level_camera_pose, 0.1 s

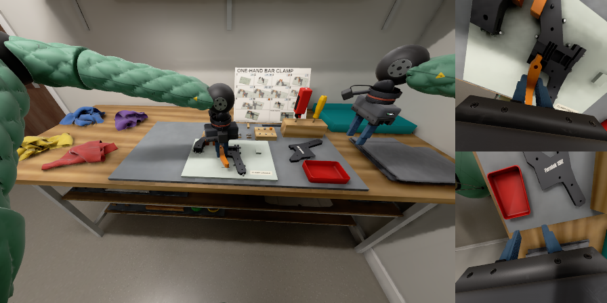R 427 280 424, 0 100 0, 6 0 100, 43. L -23 371 448, 0 100 -1, 98 0 18, 18. Base. Head 3 38. Camera 435, 0 63 78, 100 0 0
R607570356500600500506500600043 L494593362500600499598500518018 B500500500 E500500

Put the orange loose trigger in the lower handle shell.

L494594362500600499598500518008
